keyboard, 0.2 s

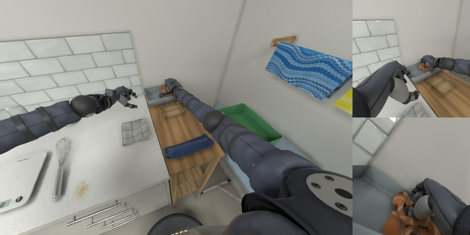R -64 491 776, -21 77 60, -26 -64 72, 20, tips 15 23 124, 15 71 125, 6 44 74, -10 40 66, -21 39 60. L -199 372 473, 53 77 35, 13 34 -93, 25, tips 15 -19 124, 15 -75 125, 6 -43 74, -10 -40 66, -21 -39 60. Base. Head -20 46. Camera 1444, 0 72 70, 100 0 0

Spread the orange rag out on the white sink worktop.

R> w2 x6 thumb -1 4 0 index 0 -4 0
